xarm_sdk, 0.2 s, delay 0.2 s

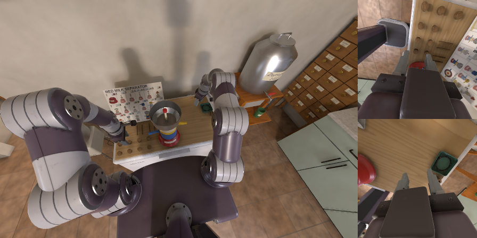R 567 -291 182, 11 9 -99, 58 -81 -1, 50. L 343 228 235, 0 0 -100, 100 1 0, 44. Base. Camera 11 -15 887, 52 -12 -84, -22 -98 0
right.set_servo_cartesian([566.8, -290.9, 182.2, -179.5, -8.1, 35.4])
right.set_gripper_position(451)
left.set_servo_cartesian([342.7, 227.7, 235.4, 179.8, -0.1, 90.3])
left.set_gripper_position(398)
base.move(0.0, 0.0, 0.0)

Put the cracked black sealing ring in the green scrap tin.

finish()
